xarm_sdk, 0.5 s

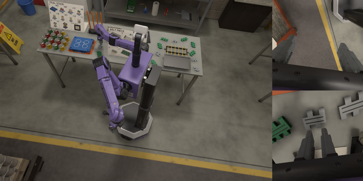R 622 -439 70, 0 0 -100, 28 -96 0, 19. L -7 473 355, 0 0 -100, -29 -96 0, 94. Base. Camera -201 816 1525, 13 -49 -86, -93 -37 7
right.set_servo_cartesian([622.4, -439.0, 70.1, -179.9, 0.0, 16.0])
right.set_gripper_position(174)
left.set_servo_cartesian([-7.2, 472.5, 355.4, -180.0, 0.0, -17.1])
left.set_gripper_position(850)
base.move(0.0, 0.0, 0.0)

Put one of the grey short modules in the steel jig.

right.set_servo_cartesian([618.5, -441.5, 53.6, -180.0, -0.2, 16.1])
left.set_servo_cartesian([-7.4, 472.9, 355.4, -180.0, 0.0, -17.1])
base.move(0.2, 0.0, 0.0)
